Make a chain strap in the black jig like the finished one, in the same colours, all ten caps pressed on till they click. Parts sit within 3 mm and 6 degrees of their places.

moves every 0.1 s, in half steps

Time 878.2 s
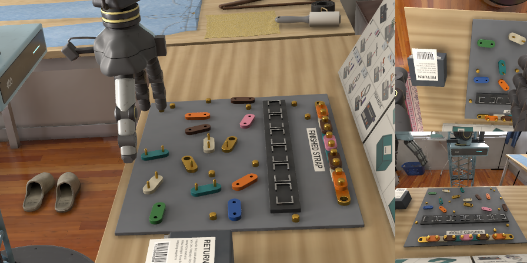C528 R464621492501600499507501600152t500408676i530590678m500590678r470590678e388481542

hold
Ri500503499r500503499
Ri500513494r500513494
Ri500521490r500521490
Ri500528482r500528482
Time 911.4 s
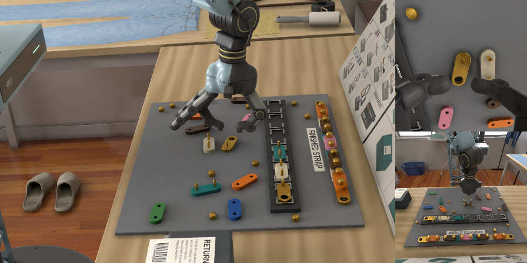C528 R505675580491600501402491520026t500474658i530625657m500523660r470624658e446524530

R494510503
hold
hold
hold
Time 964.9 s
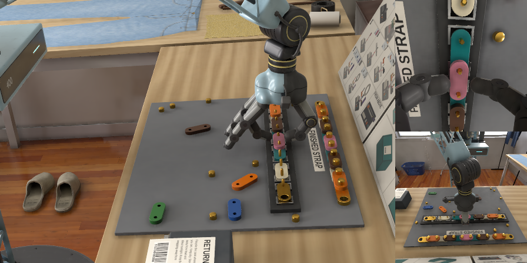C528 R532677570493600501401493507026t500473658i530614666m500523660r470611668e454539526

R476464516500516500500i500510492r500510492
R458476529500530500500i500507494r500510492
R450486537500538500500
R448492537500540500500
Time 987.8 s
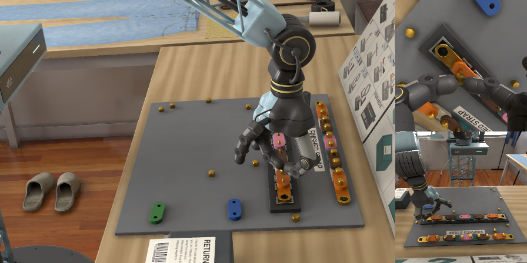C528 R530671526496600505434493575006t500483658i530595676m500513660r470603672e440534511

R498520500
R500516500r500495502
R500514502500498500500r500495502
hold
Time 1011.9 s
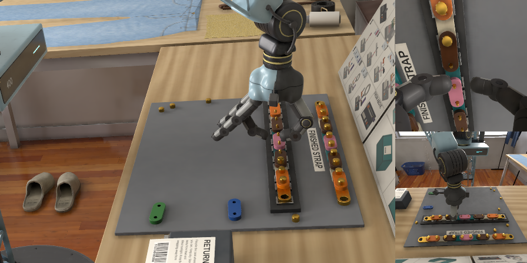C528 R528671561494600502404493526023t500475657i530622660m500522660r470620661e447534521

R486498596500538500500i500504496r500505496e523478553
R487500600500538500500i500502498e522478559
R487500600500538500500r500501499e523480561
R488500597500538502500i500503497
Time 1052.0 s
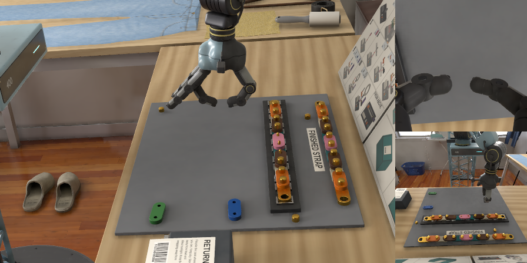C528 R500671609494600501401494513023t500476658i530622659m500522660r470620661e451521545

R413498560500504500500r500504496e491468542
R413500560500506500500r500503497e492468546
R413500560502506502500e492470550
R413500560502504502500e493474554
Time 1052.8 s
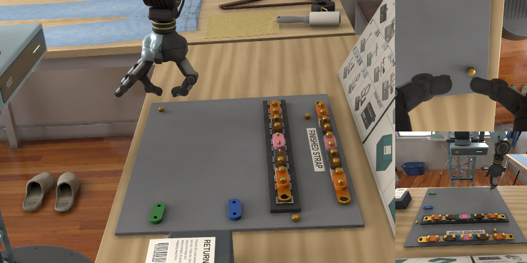C528 R465672633494600501402494520023t500476658i530622659m500522660r470625657e449509569

R475526519e515510530
R491518506e512512512
R496510501e507506503
R498502500500502500500e502502500
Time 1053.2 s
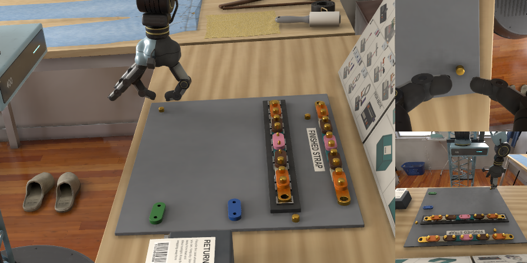C528 R462676635493600502402493520023t500476658i530622659m500522660r470625657e451510573

hold
hold
hold
R500516498
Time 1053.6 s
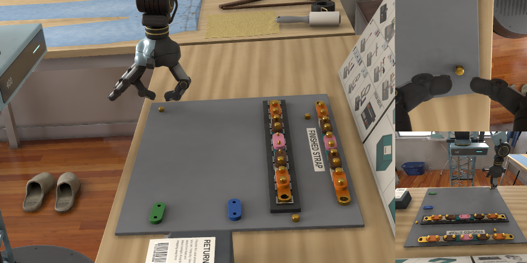C528 R461676636493600502402493521023t500476658i530622659m500522660r470625657e451511573

R500530498
R500538500
R500532500
R500520500
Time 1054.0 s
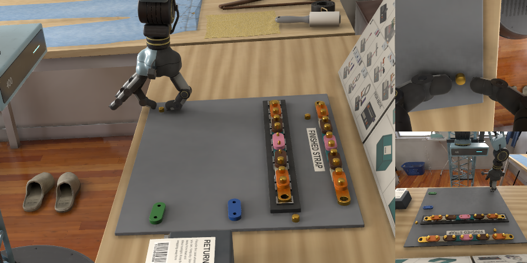C528 R461684635493600501402493521023t500476658i530622659m500522660r470625657e455515576

hold
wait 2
R500500500t500502500i500502498m500498500
Rt500505500m500495500
Rm500495500
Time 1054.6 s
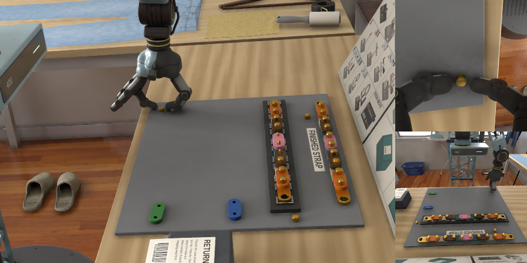C528 R462684635493600501402493521020t500477658i530622660m500521660r470625657e455515577

Rt500504500i500503497m500495500
Rt500503500m500495500
Rt500503500m500495500
Rt500503500m500495500
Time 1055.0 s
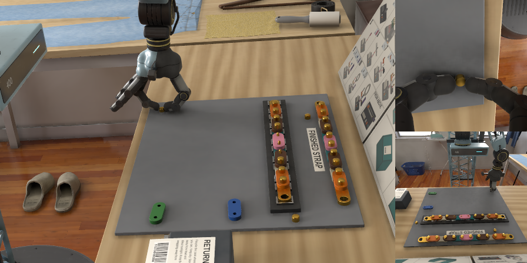C528 R462684635493600501402493521010t500481658i530621660m500515660r470625657e455515577

Rt500501500m500498500
Rt500504497i500502498m500492495r500497503
Rt500510493i500499501m500483489r500493506
R500498500t500514491i500495504m500477485
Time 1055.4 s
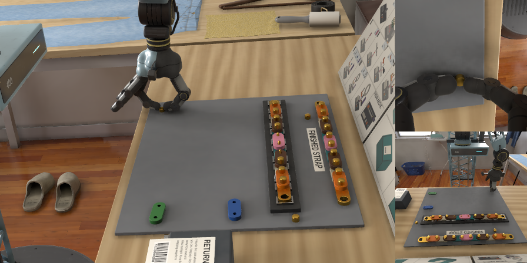C528 R462684635493600501402493521007t500482658i530619662m500513660r470621660e455515577

R500484500i500493506m500478486r500492506
R502464498t500515492i500492506m500477486r500492506
R510444490500506500500t500515491i500493505r500492506
R523432478500512500500i500495503r500492505
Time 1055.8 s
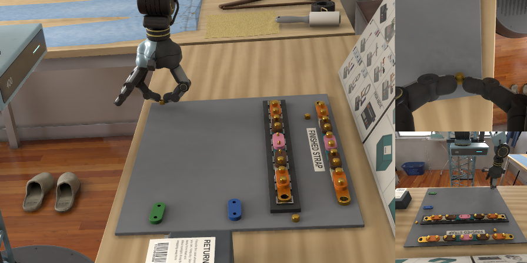C528 R463675634494600502403494523006t500482658i530608670m500512660r470612667e451511573

R546438462500518500500r500492505
R566456446500520502500i500501499r500492505
R580478436500520502500t500515490r500492505
R582492431500520500500r500492505
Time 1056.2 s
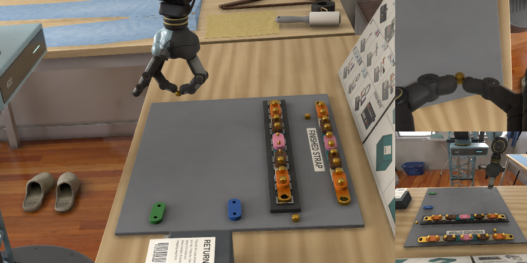C528 R477667623493600503407493536006t500482658i530603673m500512660r470603673e445507560

R582498431500520500500
R582500431500520500500
R584502431500520500500e506526450
R582502431500520498500r500500499e505526457
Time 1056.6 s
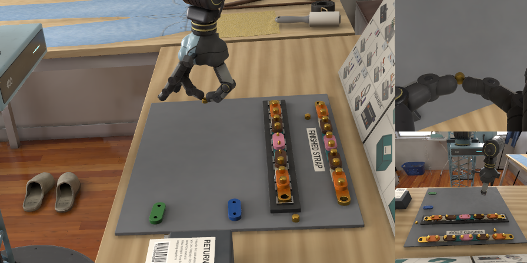C528 R494667609493600504413492549006t500482658i530603673m500512660r470598675e446512549

R582500431500522498500e505526461
R582500433500522498500e508526466
R582500433498520498500r500497501e509528470
R582502431498520498500e511530472
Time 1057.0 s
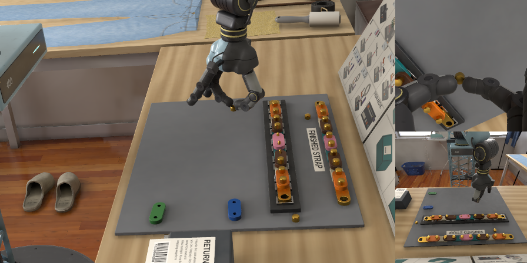C528 R510667594494600504422493562006t500482658i530603673m500512660r470597675e447518541

R582502431500520500500e512532474
R582502433500520500500e514532475
R578502436500518498500e515534479
R569504442498516498500e513532484
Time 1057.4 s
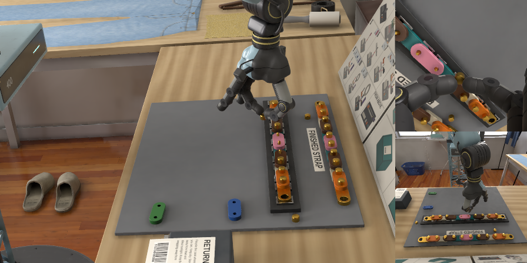C528 R527667581495600506431492572006t500482658i530603673m500512660r470595676e450525536

R549508457498512498500
R530512477
R514508489500502498500
R506504497
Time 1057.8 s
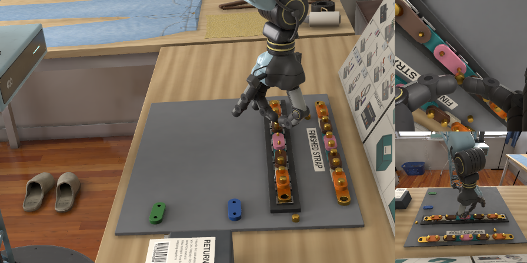C528 R533669576495600505434493575006t500482658i530603673m500512660r470595676e453530534

hold
hold
hold
hold
R496506501497500496500
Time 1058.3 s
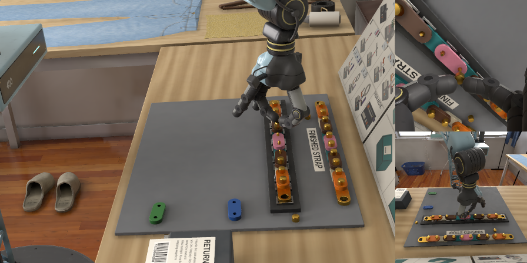C528 R533669576496600505434493575006t500482658i530603673m500512660r470595676e453530534

R494512503495500495500
R496516503
R500518500
R500518498
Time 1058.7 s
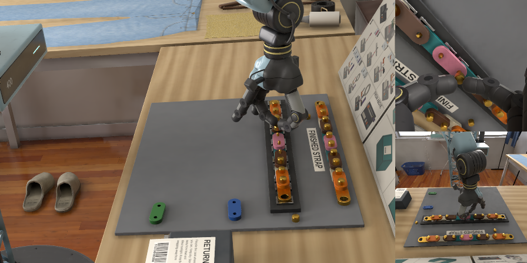C528 R532672576498600503434496575006t500482658i530603673m500512660r470595676e453530536

R500514500
R500508500
hold
hold
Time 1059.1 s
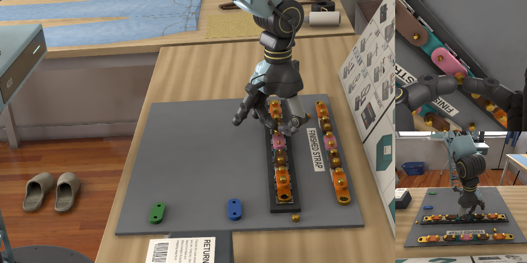C528 R533674576498600503434496575006t500482658i530603673m500512660r470595676e454531536

R498506500
R500512500
R500520500
R498524498
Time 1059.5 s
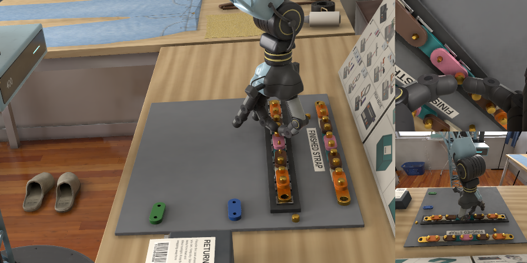C528 R533676576498600503434496575006t500483658i530603673m500512660r470595676e455532536

R498528500
R498532498
R498532498
R498528500
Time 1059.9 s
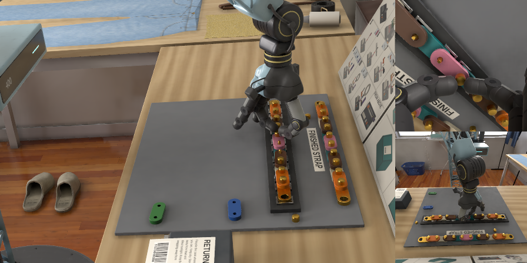C528 R533677576499600503434497575007t500483656i530603673m500514658r470595676e455532536

R496516501
R496504501
R496502501
R498502498
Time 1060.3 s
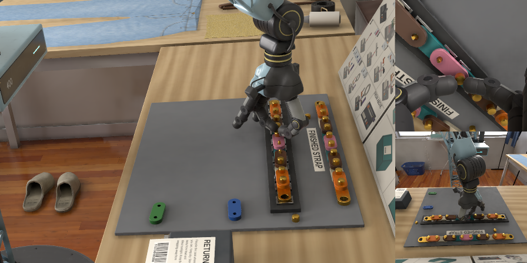C528 R533676576498600503434497575006t500483657i530603673m500512659r470595676e455532536

hold
hold
R498500498
R498496498
hold
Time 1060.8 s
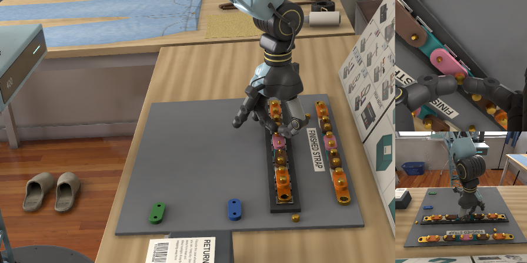C528 R532676576498600503434496575006t500483658i530603673m500512660r470595676e455532536

R500496500
hold
hold
hold
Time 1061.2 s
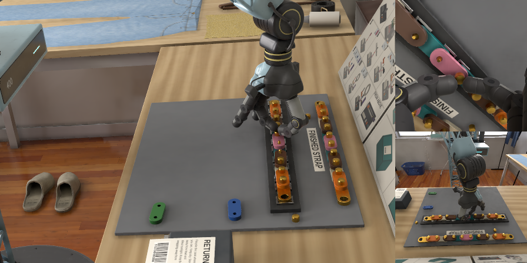C528 R533676576498600503434496575006t500483658i530603673m500512660r470595676e455531536

R498498498t500511493i500504498m500482488
Rt500504498i500501499m500493497
Rt500499500i500501500m500500501
R500498498i500499501m500501500
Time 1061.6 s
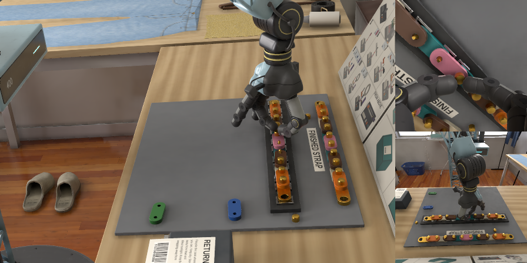C528 R532675576498600503434496575006t500482658i530604673m500512661r470595676e454531536

Rt500499500
Rt500498500m500502499
Rt500496500i500502499m500505499r500504498
R500496502t500493500i500508494m500509499r500512494
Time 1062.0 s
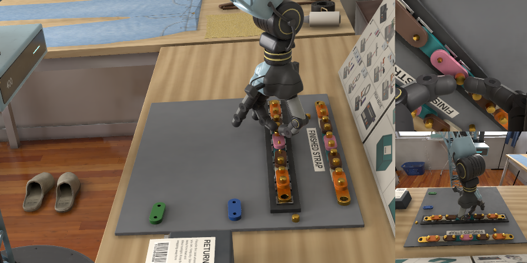C528 R532675576498600503434496575010t500481658i530604673m500514660r470595676e454531536

R503484506498502500500i500514490m500509500r500520489
R508472511498506500500t500496500i500510493m500506500r500520488
R521474529500518500500t500499500r500516489
R532486545502530502500i500511491r500511491
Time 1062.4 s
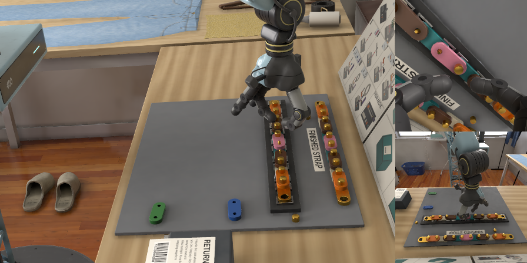C528 R534671579498600503438497579023t500476657i530615665m500522660r470617663e454529539

R540498556502536502500i500509492
R540498558500538500500i500505495
R540498558500538500500i500504496r500505496
R540500558502538500500
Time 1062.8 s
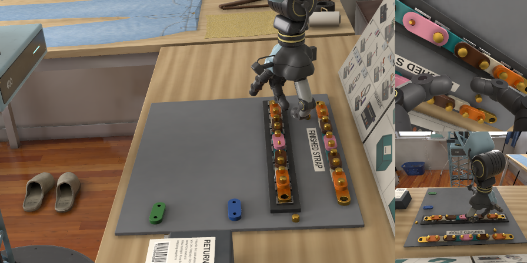C528 R543670590498600504461495592023t500476658i530622659m500523660r470621660e460532549

R540504556502540500500m500499500r500504496
R540504556502540500500r500501499
R538508556502538500500e526522544
R537512552502536500500e525524540
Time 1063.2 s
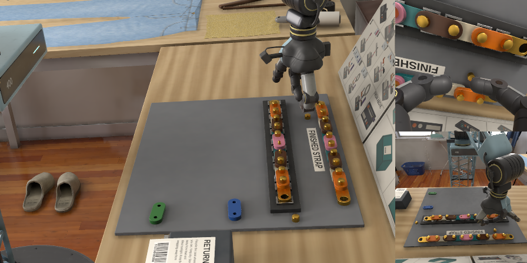C528 R551671602499600506489493599023t500476658i530624657m500522660r470625657e466536559

R526520536500526500500e520524531
R516526524500516498500
R506522511
R503508504
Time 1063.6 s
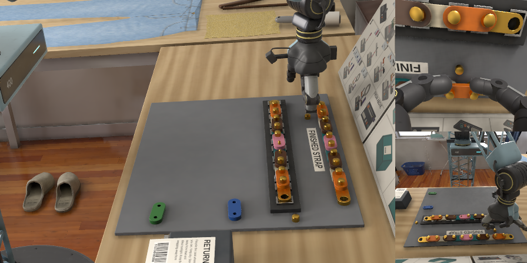C528 R555676608500600506503494600023t500476658i530624657m500522660r470625657e469540564

hold
R500500498
hold
hold
R500516498
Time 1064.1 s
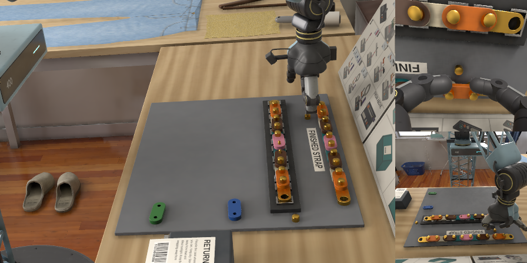C528 R555676608501600507503493600023t500476658i530624657m500522660r470625657e469540564

R497530496
R498538498
R500532500
R500520500
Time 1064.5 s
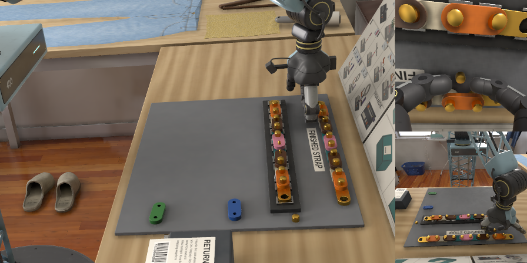C528 R555682608500600507503493600023t500476658i530624657m500522660r470625657e471544564

hold
hold
hold
Rt500502500m500499500
Rt500505500m500495500
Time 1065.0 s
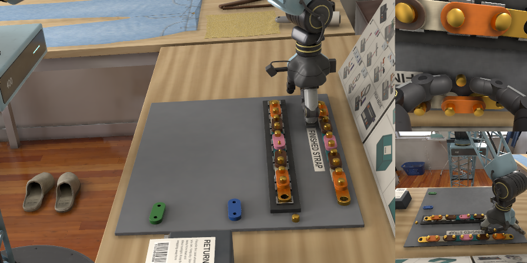C528 R555683608501600507503493600022t500476658i530624657m500522660r470625657e471544564

hold
Rt500504500m500495500
Rt500503500m500495500
Rt500503500m500495500
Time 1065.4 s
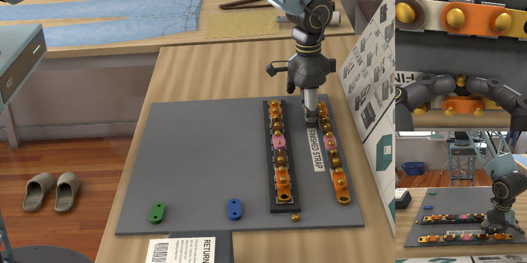C528 R555683608501600507503493600012t500481658i530624657m500516660r470625657e471544564

Rt500503500m500495500
Rt500499500m500500501
Rt500504497i500497503m500492495r500497503
Rt500510494i500494505m500484490r500493506
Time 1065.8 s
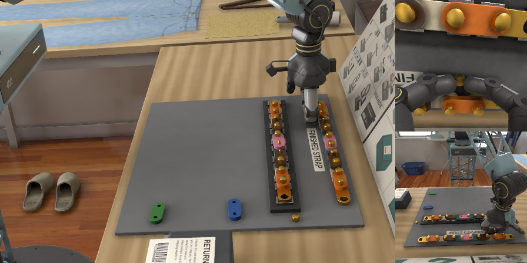C528 R555683608501600507503493600007t500482657i530623658m500513659r470624658e471544564

R500498500t500514491i500493506m500478485r500493506
R500484500i500492506m500479487r500492506
R500468498500504500500t500515492i500492506m500478487r500492506
R494446489500514500500i500492506r500492506
